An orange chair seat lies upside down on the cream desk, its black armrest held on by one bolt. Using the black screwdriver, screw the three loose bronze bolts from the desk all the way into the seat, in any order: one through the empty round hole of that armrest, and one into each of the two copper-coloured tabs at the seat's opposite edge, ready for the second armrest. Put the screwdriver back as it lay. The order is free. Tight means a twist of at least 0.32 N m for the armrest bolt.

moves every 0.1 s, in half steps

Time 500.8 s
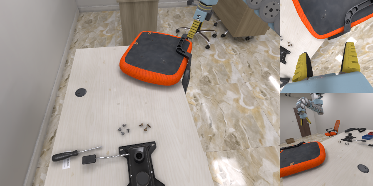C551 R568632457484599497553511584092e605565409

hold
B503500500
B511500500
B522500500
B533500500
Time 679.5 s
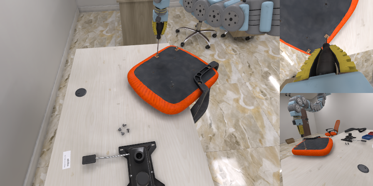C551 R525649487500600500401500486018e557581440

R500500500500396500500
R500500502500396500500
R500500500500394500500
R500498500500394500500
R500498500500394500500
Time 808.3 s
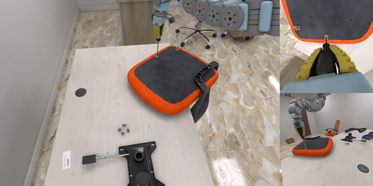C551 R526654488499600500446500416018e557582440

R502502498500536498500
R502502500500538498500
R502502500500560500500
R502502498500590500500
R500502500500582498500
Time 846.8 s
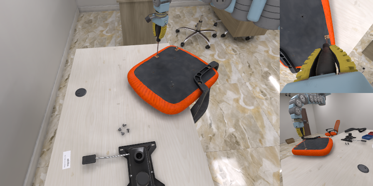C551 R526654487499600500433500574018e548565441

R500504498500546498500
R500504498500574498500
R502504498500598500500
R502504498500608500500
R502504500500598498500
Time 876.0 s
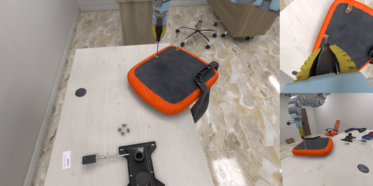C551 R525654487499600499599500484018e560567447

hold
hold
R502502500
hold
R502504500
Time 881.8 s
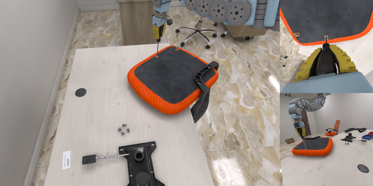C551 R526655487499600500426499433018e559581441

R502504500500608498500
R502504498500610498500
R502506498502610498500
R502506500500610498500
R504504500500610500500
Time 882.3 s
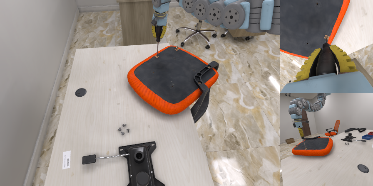C551 R525655487500600500405500531018e557582440

R504504498500608500500
R502504498500608498500
R500504500500608498500
R502504498500610498500
R502504498500610500500
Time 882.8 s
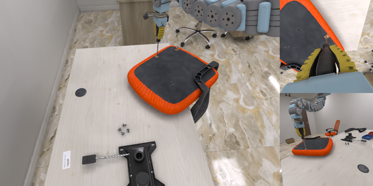C551 R525655487499600500469500595018e556583439

R502504498500602498500
R502504500500562498500
hold
hold
hold
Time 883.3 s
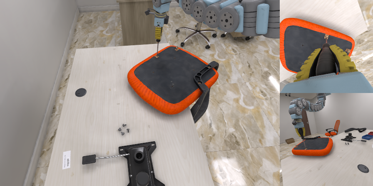C551 R525655487499600500527500596018e556582439

R502500498500486498500
R502496498500476498500
R502494500500482498500
R500492502498486498500
R500496500498454500500
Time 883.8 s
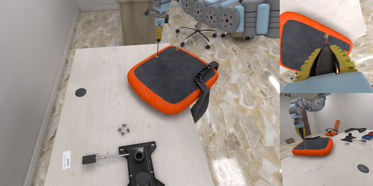C551 R526654487501600500513500599018e555582439

R498496500500414500500
R500500500500398500500
R498498500500396502500
R502498502500396502500
R500502498500394500500
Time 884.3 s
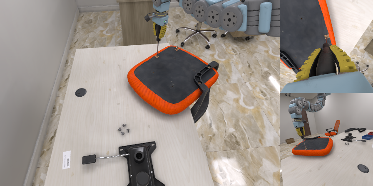C551 R526654487500600500436500577018e557583439

R500500500500394500500
R500498500500396500500
R500500500500396500500
R498500500500394500500
R498498500500394500500
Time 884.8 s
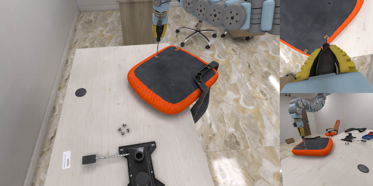C551 R525654487500600500403500476018e557582440

R500498500500392500500
R500500500500388500500
R500500500500390500500
R500498500500390500500
R498496502500390500500e509478507
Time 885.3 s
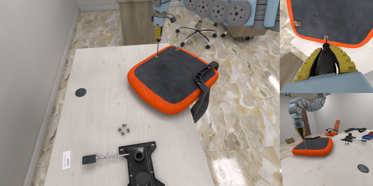C551 R526654487500600500474500404018e558581441

R498496502500392500500
R500496500500394500500
R500500500500398502500
R502500500500398502500
R500498502500396500500
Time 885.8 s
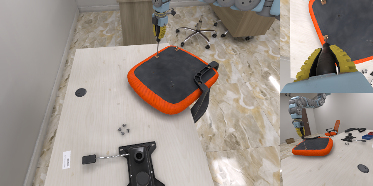C551 R525654487500600500561500421018e561570446

R500500498500394500500
R498498498500404500500
R502502498500444500500
R498500500
hold
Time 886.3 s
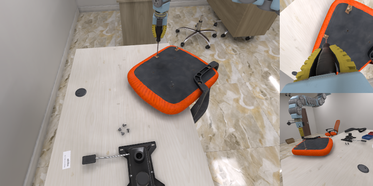C551 R525654487500600500599500484018e560566447

hold
hold
R500500500
R500502500
R500504500
hold
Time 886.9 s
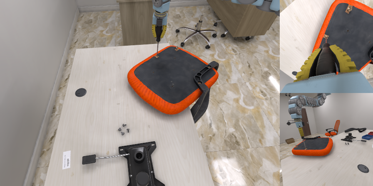C551 R525654487500600500599500484018e560567447

hold
R502502500
hold
R502502502
hold
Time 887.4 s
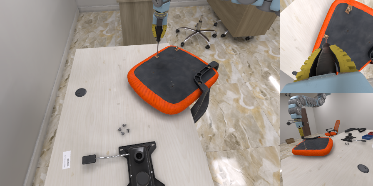C551 R525654487499600500599501484018e560567447

hold
hold
R500500502
hold
hold
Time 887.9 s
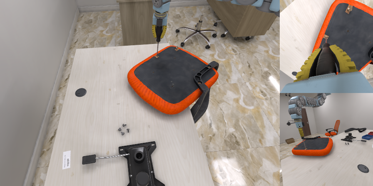C551 R525655487500600500599500484018e560568447

hold
hold
hold
R500502500
R500504500500506498500
R500504500500546498500
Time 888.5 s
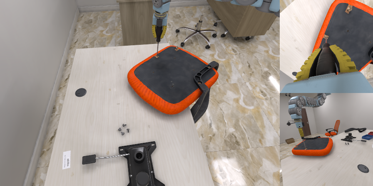C551 R525655487500600500598500482018e560568447

R500504500502588500500e503522492
R502504500502604500500
R502504500500608500500
R500504500500612500500
R500504500502614500500
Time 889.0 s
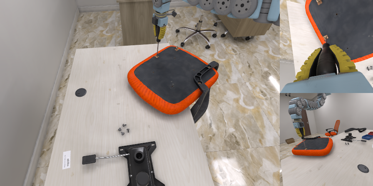C551 R526655487499600500542500409018e560578443

R500504500502612500500
R500504500500612500500
R500504500500610498500
R500504500500610498500
R502504500500610498500
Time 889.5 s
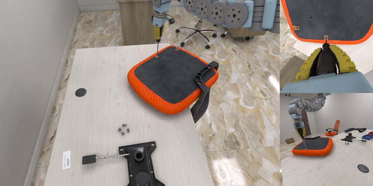C551 R525655487499600500441499419018e558582441

R502504500500610498500
R500504500500610498500
R502504498500610500500
R502504498500608500500
R500504500500608498500
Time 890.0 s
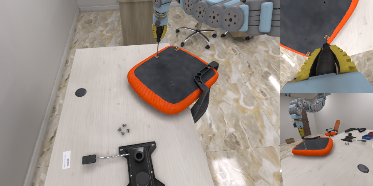C551 R526655487499600500401499510018e557584440

R500504500500610498500
R502504498502610500500
R502504500500608500500
R500504500500608500500
R502504500500608498500
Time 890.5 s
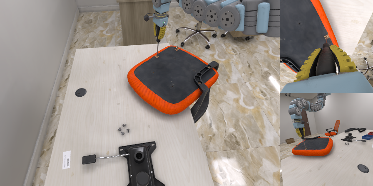C551 R526655487499600500459500591018e556583439

R502504498502608498500
R502504500500602500500
R502504498500564500500
hold
hold
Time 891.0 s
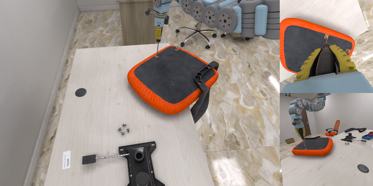C551 R526655487499600500528500596018e555582439

hold
R502498500500486498500
R502494500500476498500
R500492500500482498500
R498494500500484498500
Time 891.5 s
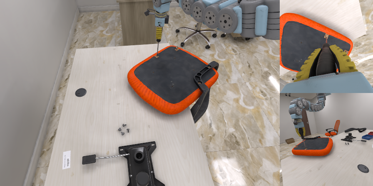C551 R526654487500600500516500599018e555582439

R498496500500450500500
R498496500500410500500
R500498502500394500500
R500500500498392500500
R500500500500392500500
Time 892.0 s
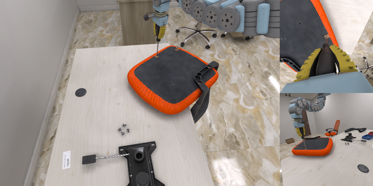C551 R525654487500600500450500587018e556582439

R500500500500394500500
R500500500500394500500
R500498502500394500500
R500500500500396500500
R500500500500396500500
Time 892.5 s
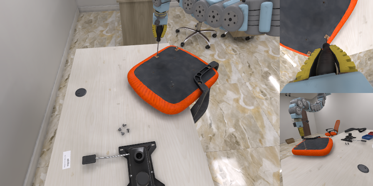C551 R526654487500600500400500502018e557583440

R500500500500394500500
R500500500500394500500
R498498500500392500500
R500500500500392500500
R500500500500390500500
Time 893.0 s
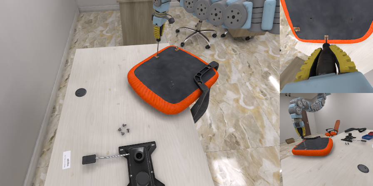C551 R525654487500600500456500410018e558582440

R498498500500390500500
R498498502500388500500
R500498502500390500500
R500498500500390500500
R500500500500388500500
